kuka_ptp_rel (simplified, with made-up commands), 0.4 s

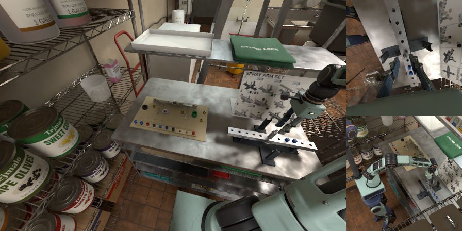R joints 60 37 41 92 -26 61 -102, 483 -272 173, 1 0 -100, 100 0 1, 34. Torso joints 424. Base. Camera -4 154 678, 65 16 -75, 24 -97 0

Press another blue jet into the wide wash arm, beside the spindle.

PTP_REL {A1 -4.73, A2 -5.16, A3 2.34, A4 11.00, A5 0.84, A6 -5.71, A7 10.30}
